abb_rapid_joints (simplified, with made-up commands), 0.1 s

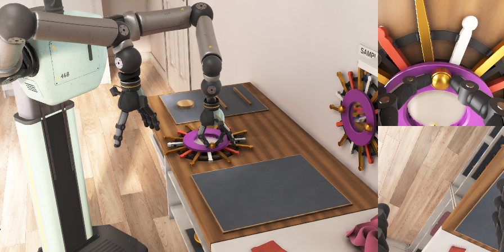R joints 126 20 -115 109 -69 28 87, 479 -74 269, 0 0 -100, 0 100 0, 126, tips 0 -75 145, 23 74 147, 0 74 147, -23 74 147. L joints 102 59 -125 111 -64 -3 -165, 457 341 47, 0 -1 -100, -57 -82 0, 20, tips 0 20 144, 23 -78 145, 0 -18 146, -23 -78 145. Torso joints 705. Base. Camera 1490 -1001 939, -59 68 -43, 77 63 -4
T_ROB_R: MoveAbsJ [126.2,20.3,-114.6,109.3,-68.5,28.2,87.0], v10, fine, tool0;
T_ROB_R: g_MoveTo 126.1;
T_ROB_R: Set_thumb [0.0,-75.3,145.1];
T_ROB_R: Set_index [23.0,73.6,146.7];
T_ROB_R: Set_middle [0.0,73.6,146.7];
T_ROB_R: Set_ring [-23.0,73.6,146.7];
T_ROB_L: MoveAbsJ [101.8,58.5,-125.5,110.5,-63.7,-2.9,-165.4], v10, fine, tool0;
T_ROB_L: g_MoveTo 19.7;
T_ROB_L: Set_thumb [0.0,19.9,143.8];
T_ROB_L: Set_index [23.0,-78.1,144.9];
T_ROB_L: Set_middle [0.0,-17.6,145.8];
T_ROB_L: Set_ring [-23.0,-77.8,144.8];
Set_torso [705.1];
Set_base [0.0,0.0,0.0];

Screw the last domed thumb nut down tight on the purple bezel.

T_ROB_L: MoveAbsJ [101.8,58.7,-125.4,110.7,-63.9,-2.8,-165.0], v10, fine, tool0;
T_ROB_L: g_MoveTo 7.1;
T_ROB_L: Set_thumb [0.0,20.9,143.8];
T_ROB_L: Set_index [23.0,-78.7,145.1];
T_ROB_L: Set_middle [0.0,-17.6,146.9];
T_ROB_L: Set_ring [-23.0,-77.5,145.0];
